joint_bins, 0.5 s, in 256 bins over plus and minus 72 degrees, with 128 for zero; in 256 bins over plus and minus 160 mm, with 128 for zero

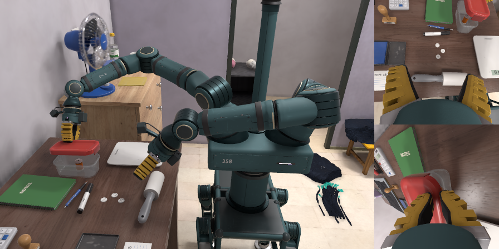R joints -41 -65 -88 91 131 -56 -144, 144 -724 109, 55 1 -84, -83 8 -55, 9. L joints -17 77 56 88 114 -38 -8, 380 -382 177, -11 -63 -77, -99 17 0, 80. Torso joints 25. Camera 1094 -214 691, -88 -5 -46, -6 100 1

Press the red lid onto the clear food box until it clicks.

125 124 126 126 125 129 125 15 128 128 128 128 128 128 128 234 128
